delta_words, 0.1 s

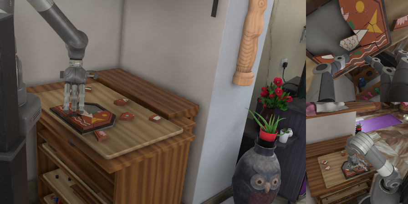R -285 634 1391, 2 98 -22, 18 -22 -96, 45, tips 0 -35 176, 30 110 167, 0 33 179, -30 110 167. Base. Camera 706, 4 38 92, 99 -10 0

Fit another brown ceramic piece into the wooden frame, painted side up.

R left 1 down 3 away 1 tipaway 0 close 15t500504499i500500500m500494499r500500500 B500500500
